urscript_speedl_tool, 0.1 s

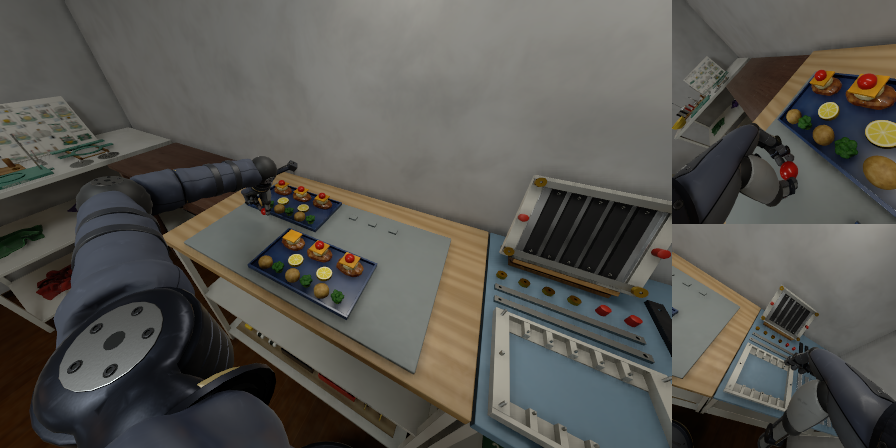R 301 192 30, 0 100 0, 65 0 76, 96, tips 15 -12 123, 21 106 124, 4 106 125, -13 107 122, -28 104 102. L -253 476 663, 0 100 1, 65 0 -76, 21, tips 15 -27 125, 25 -61 127, 6 -64 125, -10 -41 61, -21 -40 56. Base. Camera 562, 0 63 77, 100 0 0

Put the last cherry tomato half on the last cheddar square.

speedl(in_tool([0.000, 0.000, 0.000, 0.00, 0.00, 0.00]), a=5) # right
rq_move(0) # right
set_thumb([0.000, 0.000, 0.000]) # right
set_index([0.000, 0.000, 0.000]) # right
set_middle([0.000, 0.000, 0.000]) # right
set_ring([0.000, 0.000, 0.000]) # right
set_little([0.000, 0.000, 0.000]) # right
speedl(in_tool([0.028, 0.212, -0.030, -0.01, -0.02, 0.40]), a=5) # left
rq_move(237) # left
set_thumb([0.000, 0.000, 0.000]) # left
set_index([0.000, 0.000, 0.000]) # left
set_middle([0.000, 0.000, 0.000]) # left
set_ring([0.000, 0.000, 0.000]) # left
set_little([0.000, 0.000, 0.000]) # left
set_base([0.000, 0.000, 0.00])
